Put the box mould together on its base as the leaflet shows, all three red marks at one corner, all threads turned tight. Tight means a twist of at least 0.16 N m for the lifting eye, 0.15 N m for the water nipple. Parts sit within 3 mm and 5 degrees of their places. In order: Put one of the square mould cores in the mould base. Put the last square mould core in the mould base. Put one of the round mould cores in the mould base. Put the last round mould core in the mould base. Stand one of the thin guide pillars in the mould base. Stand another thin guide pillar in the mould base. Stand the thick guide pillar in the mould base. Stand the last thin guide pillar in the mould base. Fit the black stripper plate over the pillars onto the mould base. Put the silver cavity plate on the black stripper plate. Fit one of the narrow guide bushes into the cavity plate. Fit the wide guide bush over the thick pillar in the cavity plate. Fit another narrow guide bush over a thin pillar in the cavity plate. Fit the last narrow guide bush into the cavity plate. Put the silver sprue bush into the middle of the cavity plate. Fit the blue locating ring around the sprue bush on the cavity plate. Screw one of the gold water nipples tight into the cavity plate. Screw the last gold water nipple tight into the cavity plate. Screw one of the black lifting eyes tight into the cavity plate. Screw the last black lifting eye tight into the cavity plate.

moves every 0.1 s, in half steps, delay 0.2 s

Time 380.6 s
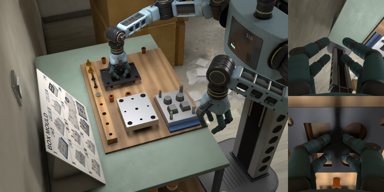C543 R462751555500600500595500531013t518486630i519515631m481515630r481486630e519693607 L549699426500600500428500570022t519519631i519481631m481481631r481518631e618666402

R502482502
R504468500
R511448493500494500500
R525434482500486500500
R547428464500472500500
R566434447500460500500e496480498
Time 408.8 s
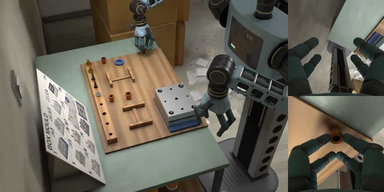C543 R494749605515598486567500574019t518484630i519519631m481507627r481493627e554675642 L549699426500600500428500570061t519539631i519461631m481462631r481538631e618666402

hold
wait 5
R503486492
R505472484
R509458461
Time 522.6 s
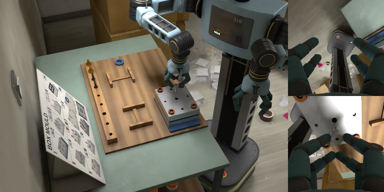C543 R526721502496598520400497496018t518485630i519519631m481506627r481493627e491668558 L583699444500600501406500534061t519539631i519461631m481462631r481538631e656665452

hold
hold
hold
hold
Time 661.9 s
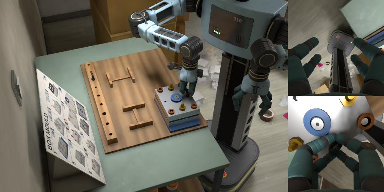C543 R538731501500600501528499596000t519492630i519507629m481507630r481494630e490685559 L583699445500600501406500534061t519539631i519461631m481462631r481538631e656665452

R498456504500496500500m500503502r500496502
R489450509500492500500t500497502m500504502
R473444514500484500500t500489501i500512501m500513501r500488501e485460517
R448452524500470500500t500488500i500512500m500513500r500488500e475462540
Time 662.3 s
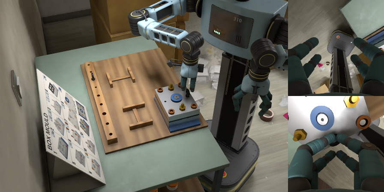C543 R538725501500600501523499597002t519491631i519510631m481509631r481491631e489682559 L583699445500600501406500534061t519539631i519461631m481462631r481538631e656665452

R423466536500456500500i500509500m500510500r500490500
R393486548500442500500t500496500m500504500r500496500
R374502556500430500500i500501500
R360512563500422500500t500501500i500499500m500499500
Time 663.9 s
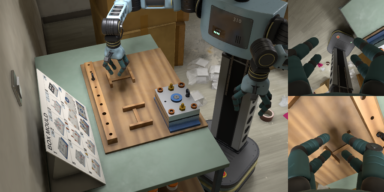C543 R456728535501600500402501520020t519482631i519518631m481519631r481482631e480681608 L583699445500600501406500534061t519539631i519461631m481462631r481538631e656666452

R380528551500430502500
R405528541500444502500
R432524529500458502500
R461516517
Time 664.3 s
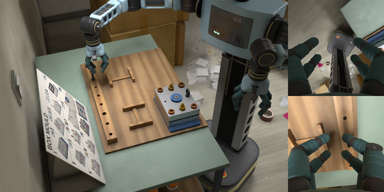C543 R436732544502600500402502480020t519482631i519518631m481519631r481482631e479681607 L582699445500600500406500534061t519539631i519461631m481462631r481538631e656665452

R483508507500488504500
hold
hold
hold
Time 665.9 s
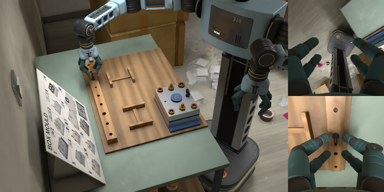C543 R431738546500600500405500469020t519482631i519518631m481519631r481482631e479682606 L583699445500600501406500534061t519539631i519461631m481462631r481538631e656665452

R502532502
hold
hold
R502502502
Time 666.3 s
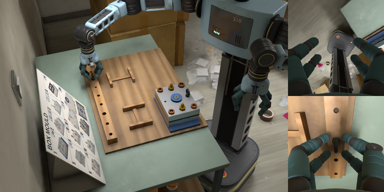C543 R431744546500600500405500468020t519482631i519518631m481519631r481482631e479684606 L582699445500600501406500534061t519539631i519461631m481462631r481538631e656665452

Rt500505500i500495500m500494500r500505500
hold
Rt500505500i500495500m500494500r500505500
Rt500505500i500495500m500494500r500505500
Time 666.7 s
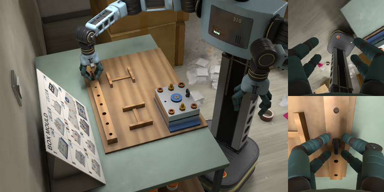C543 R431744546500600500405500468014t519485631i519515631m481515631r481485631e479684606 L583699445500600501406500534061t519539631i519461631m481462631r481538631e656665452

Rt500505500i500495500m500494500r500505500
Rt500505500i500495500m500494500r500505500
Rt500505500i500495500m500494500r500505500
Rt500505500i500495500m500497500r500505500
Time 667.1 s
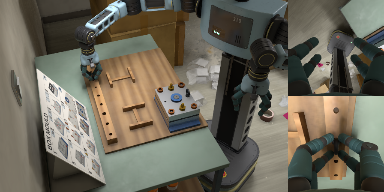C543 R431744546500600500405500468003t519491631i519510631m481509632r481490631e480684606 L582699445500600501406500534061t519539631i519461631m481462631r481538631e656665452

Rt500503498i500495497m500494497r500505497
Rt500507496i500488494m500487493r500512494
R502500500t500511493i500481489m500480488r500519489
hold
Rm500483491
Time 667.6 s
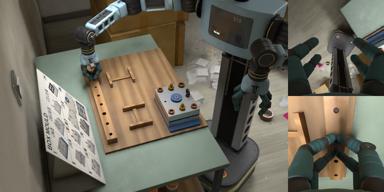C543 R431744546500600500405500468000t519493630i519508631m481506631r481492631e479684606 L582699445500600501406500534061t519539631i519461631m481462631r481538631e656665452

hold
Rm500485492
hold
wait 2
R502482502
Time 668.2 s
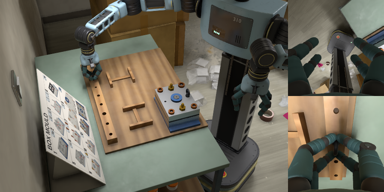C543 R431744546500600500405500468000t520494630i519508630m481504630r481493630e479684606 L582699445500600501406500534061t519539631i519461631m481462631r481538631e656665452

R506466500
R515450493
R531442484
R556446468
R579454452
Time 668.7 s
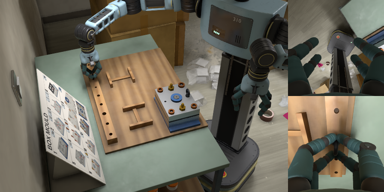C543 R432739546500600500405500468000t520494630i519508630m481504630r481493630e479682606 L582699445500600501406500534061t519539631i519461631m481462631r481538631e656665452

R602466438
R617476427
R628480422
R632482418
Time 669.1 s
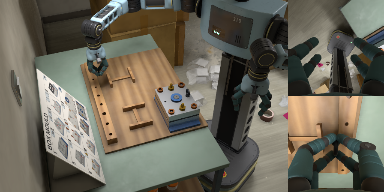C543 R444732538499600500405499468000t520494630i519508630m481504630r481493630e479681606 L582699445500600501406500534061t519539631i519461631m481462631r481538631e656665452

R634484417e496496446
R634484417500502498500
R634484417t498510496i501482490m501486493r501517491
R634484417
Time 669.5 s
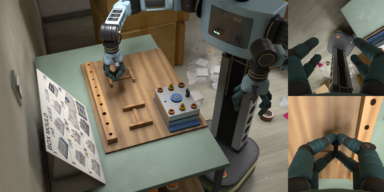C543 R465729524499600500405499468000t520494630i519508630m481504630r481493630e479681598 L583699445500600501406500534061t519539631i519461631m481462631r481538631e656665452

R634484419
R632484420
R632484420
R628486422
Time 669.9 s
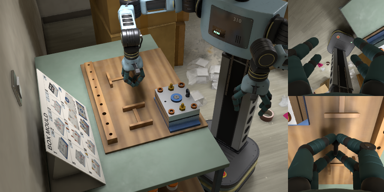C543 R486727511500600501405500469000t519493630i519508630m481505630r481493630e480681584 L583699445500600501406500534061t519539631i519461631m481462631r481538631e656665452

R617496431
R600508442
R571518458
R548522472
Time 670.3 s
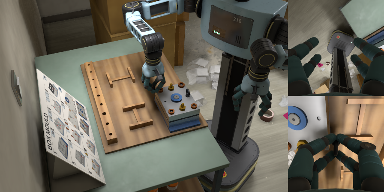C543 R506725498500600501405500469000t519493630i519508630m481505630r481493630e484681569 L583699445500600501406500534061t519539631i519461631m481462631r481538631e656665452

R525516486
hold
hold
R500500504
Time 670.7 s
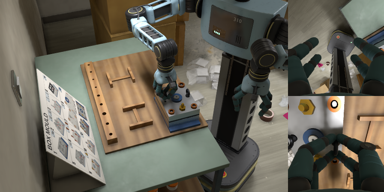C543 R514729493500600501405500469000t519493630i519508630m481505630r481493630e487682564 L583699444500600501406500534061t519539631i519461631m481462631r481538631e656665452

hold
hold
R498504504 Le494508498
R498510504500498498500
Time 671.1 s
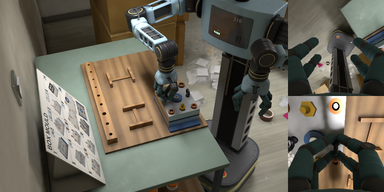C543 R514729493500600500405500469000t519493630i519508630m481505630r481493630e487682564 L583699445500600501406500534061t519539631i519461631m481462631r481538631e656665452

R498512504
R500510504
R500510504
R500510504i501482490m501487493r501517491
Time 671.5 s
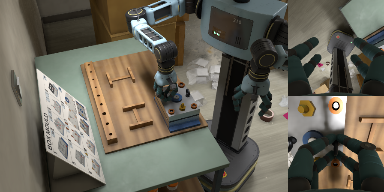C543 R514731493501600500405501468000t519493630i519508630m481505630r481493630e487684564 L583699444500600501406500534061t519539631i519461631m481462631r481538631e656666452

hold
hold
hold
R502500502500522502500t499511494i501481489m501484492r501518490
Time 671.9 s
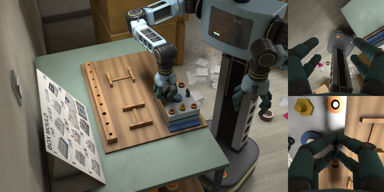C543 R514732493501600500405501468000t519494630i519507630m481505630r481493630e486684565 L583699445500600501406500534061t519539631i519461631m481462631r481538631e656666452

R502500502500546502500t499512493i501479488m501483491r501519489
R500500502500582500500i501480488m501483491r501519489
R500500502500610500500t499512494i501480489m501483491r501519490
R500500502500628500500
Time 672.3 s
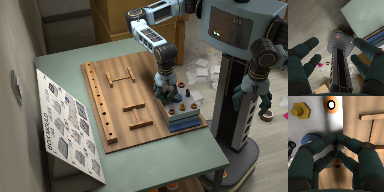C543 R514732493500600500401500489000t519494630i519507630m481505630r481494630e486685565 L583699445500600501406500534061t519539631i519461631m481462631r481538631e656666452

R500500502500636500500
R500500502500638500500
R500500502500640500500
R500500502500640500500
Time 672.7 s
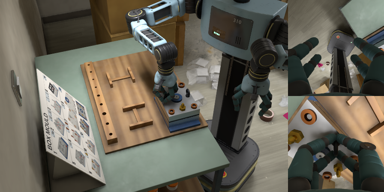C543 R514732493500600500418501558000t519494630i519507630m481505630r481494630e487686565 L583699445500600501406500534061t519539631i519461631m481462631r481538631e656666452

R500500502500640500500
R500500504500640500500i501480489m501482490r501518490
R500500504500640500500
R500500504500640500500
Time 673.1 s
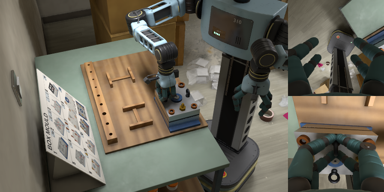C543 R514732493500600499483501599000t519494630i519507630m481505630r481494630e487687565 L583699445500600501406500534061t519539631i519461631m481462631r481538631e656666452

R500500504500640500500
R500500504500640500500
R500500504502640500500
R500500504500640500500
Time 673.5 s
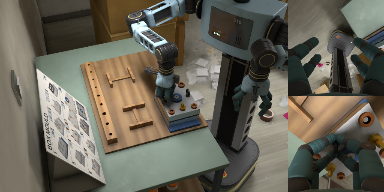C543 R514732493499600499557501582000t519493630i519506630m481505630r481494630e487688564 L583700444500600501406500534061t519539631i519461631m481462631r481538631e656666452

R500498504500632500500t499510495i501485492m501486493r501514493
R500492504500592500500t500503499i500495498m500495498r500505498
R500484504500540500500t500499500i500501500m500501500r500499500
R500474506500480500500t500497500i500503500m500503500r500497500
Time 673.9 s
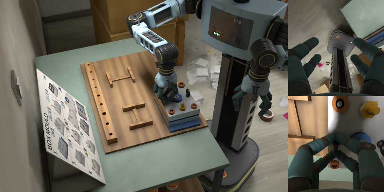C543 R514732493499600500597501524000t519493630i519507630m481506631r481494630e488689564 L583700444500600501406500534061t519539631i519461631m481462631r481538631e656666452

R500462506500434500500t500496500i500505500m500504500r500496500
R500464504500398498500m500503499
R500476502500376498500t500498500i500501500r500498499
R498488500500364500500t500499500i500501500m500504500r500498500
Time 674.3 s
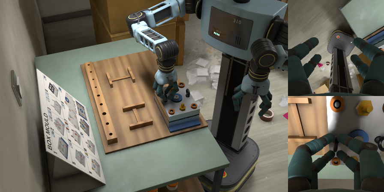C543 R514727494499600500589501546006t519489630i519511630m481510631r481489631e487687564 L583699445500600501406500534061t519539631i519461631m481462631r481538631e656666452

R500494502500358500500t499504501i500497501m500496501r500503501
R500498502498356500500t499503501m500497501r500503501
R500498504498356500500t499504501
R500498504498356500500t500505500i500496500m500495500r500505500
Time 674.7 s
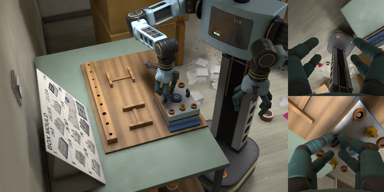C543 R514726493500600500532500595004t519490631i519510631m481509631r481490631e487685564 L583700444500600501406500534061t519539631i519461631m481462631r481538631e656666452

R500498504500356500500t500505500i500495500r500505500
R500500502500356500500t500502500i500497500m500498500r500502500
R500500502500358500500t500505498i500493498m500492497r500507497
R500500502500358500500i500494498m500493497r500506497
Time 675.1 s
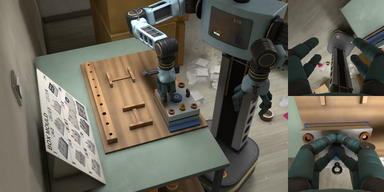C543 R514726493500600500454500589000t518494632i519508632m481507632r481493632e487684564 L583699445500600501406500534061t519539631i519461631m481462631r481538631e656666452

R500498504500356500500i500494497m500493497r500506497
R500498504500356500500
R500498502500356498500
R500500502500356498500
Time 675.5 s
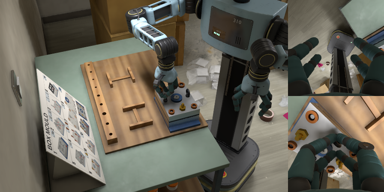C543 R514726493500600500404500528000t518495631i519507631m481506632r481494631e487683564 L583699445500600501406500534061t519539631i519461631m481462631r481538631e656666452

R500500502500356498500
R500504502498356500500i500495498
R500512504498358500500m500494497
R500522504500358500500r500505498
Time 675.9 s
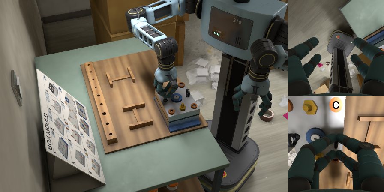C543 R514726493500600500413501450000t518495631i519507631m481506632r481493631e487683564 L583699445500600501406500534061t519539631i519461631m481462631r481538631e656666452

R500530504500364500500t500503498m500495497
R500526502500402500500
R500514502500444500500i500496498
hold
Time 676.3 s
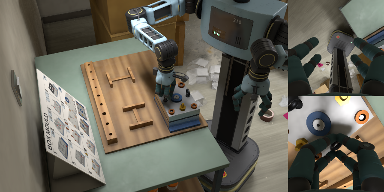C543 R514730493500600500469500405000t518494631i519507631m481506631r481493631e487684564 L583699445500600501406500534061t519539631i519461631m481462631r481538631e656666452

Rm500495498
Rr500504498
hold
R500500502500526500500
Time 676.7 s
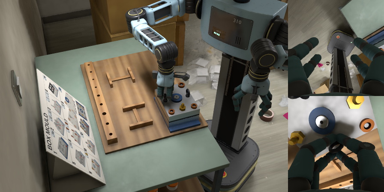C543 R514731493500600501479501402000t518495631i519507631m481506631r481493631e487684564 L583699445500600501406500534061t519539631i519461631m481462631r481538631e656666452

R500500502500572500500i500496498
R500500502500616500500t500502499
R500500504498642500500
R500500504498652500500m500496498
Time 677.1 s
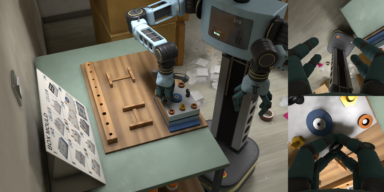C543 R514731493500600501450501413000t518494631i519507631m481506631r481494631e487684564 L583699445500600501406500534061t519539631i519461631m481462631r481538631e656666452

R502500504498654500500i500497498
R502500504500656500500r500503498
R500500502500656500500
R500498502500656500500
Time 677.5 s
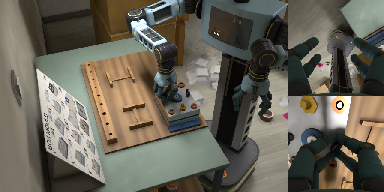C543 R514731493500600500402500480000t518494631i519507630m481507631r481494631e487685564 L583699445500600501406500534061t519539631i519461631m481462631r481538631e656666452

R500498502500656500500
R500498504500656500500
R500500504500656500500
R500500504500656500500
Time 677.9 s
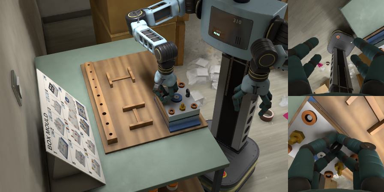C543 R514731493500600500422500562000t518494631i519507630m481506631r481493630e487687564 L583699445500600501406500534061t519539631i519461631m481462631r481538631e656666452

R500500502500656500500
R500500502500656500500i500497499
R500500502500656500500
R502500502500656500500
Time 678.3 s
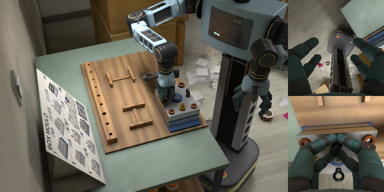C543 R514731493500600499497501600000t518494631i519507630m481506631r481493630e487688564 L583699445500600501406500534061t519539631i519461631m481462631r481538631e656666452

R502500504502656500500r500503499
R502500504502656500500m500497498e502500496
R500500502500656500500t500502499
R500496502500604500500
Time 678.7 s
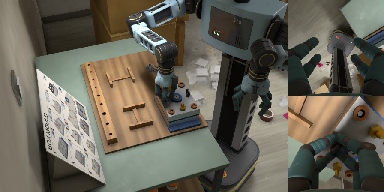C543 R514731493500600500575500567000t518494631i519507630m481506631r481493630e487689564 L583699445500600501406500534061t519539631i519461631m481462631r481538631e656666452

R500492502500510500500
R500484502500422500500
R500476502500368500500
R500472504500348500500
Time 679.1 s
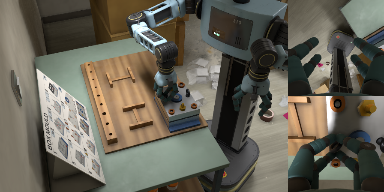C543 R514730493500600500589500545000t518494631i519507630m481506630r481493630e487688564 L583699445500600501406500534061t519539631i519461631m481462631r481538631e656667452

R500476504500344500500
R500484504500342500500
R500492502498342500500
R500496502498342500500
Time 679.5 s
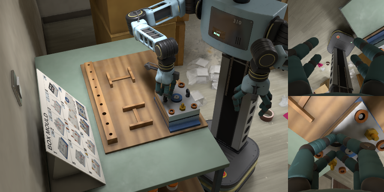C543 R514727493500600500525500597000t518494631i519507630m481506630r481493630e487685564 L583699445500600501406500534061t519539631i519461631m481462631r481538631e656667452

R500498504498342500500
R500498504500342500500
R500498504500342500500
R500502502500342500500
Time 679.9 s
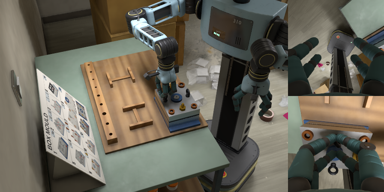C543 R514726493500600500441500581000t518494631i519507630m481506630r481493630e487684564 L583699445500600501406500534061t519539631i519461631m481462631r481538631e656667452

R500508502500342500500
R500518502500342500500
R500528502500342498500
R500528504500394498500
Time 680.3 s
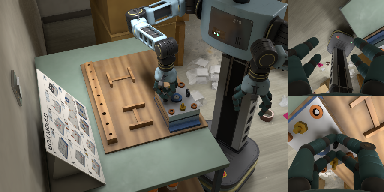C543 R514727493500600500400500505000t518494631i519507630m481506630r481493630e487684564 L583699445500600501406500534061t519539631i519461631m481462631r481538631e656667452

R498520504498488500500
R500510502498576500500t500501499
R500502502498630500500i500498499m500496499
R500500502500650500500
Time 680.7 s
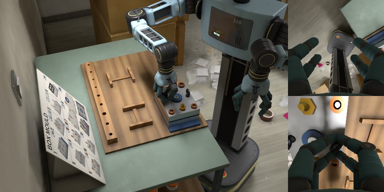C543 R514731493500600500402500478000t518494631i519507630m481507630r481493630e487685564 L583699445500600501406500534061t519539631i519461631m481462631r481538631e656667452

R500500502500658500500t500502499
R500500502500658500500i500498499
R500500504500660500500m500496498
R500500504500658500500
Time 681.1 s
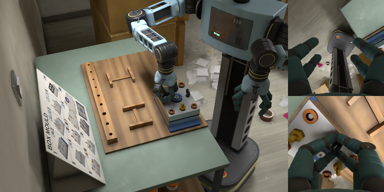C543 R514731493500600500419500559000t518494630i519507630m481507631r481494630e487686564 L583699445500600501406500534061t519539631i519461631m481462631r481538631e656667452

R500500504500658500500
R500500502500658500500
R500500502500660500500
R500500502500660500500
